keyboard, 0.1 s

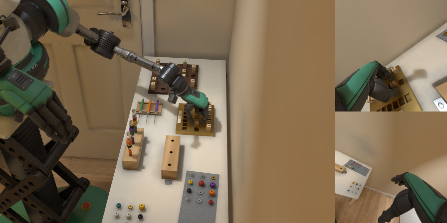R -255 557 591, -1 100 0, 95 1 -31, 96, tips 15 -12 123, 21 106 124, 4 106 125, -13 107 122, -28 104 102. L 104 995 1070, 0 100 0, -100 0 7, 11, tips 15 -28 124, 16 -63 125, 7 -45 63, -10 -43 56, -22 -42 51. Base. Camera 1036, 0 66 75, 100 0 0

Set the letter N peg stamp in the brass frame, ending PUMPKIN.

L> r8 w1 z2 index 0 -1 0 middle 0 0 2 ring 0 0 2 little 0 0 1
